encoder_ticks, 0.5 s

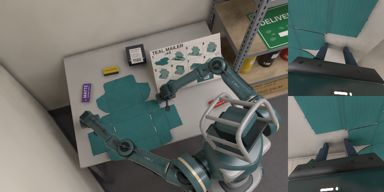R joints 99 5 -122 80 -88 63 -86, 512 -13 814, 19 -8 -98, 32 95 -2, 50. L joints 78 29 -82 20 89 -69 -30, 658 421 815, 21 -4 -98, 33 94 3, 50. Torso joints 344. Base. Camera -62 430 2324, 40 -21 -89, -60 -80 -8
3172,2100,661,2958,1048,2761,1065,50,2940,2377,1115,2273,3063,1257,1705,50,344,0,0,2048

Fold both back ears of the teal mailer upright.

3168,2083,668,2934,1057,2769,1055,51,2936,2415,1108,2368,3048,1258,1768,50,343,0,0,2048
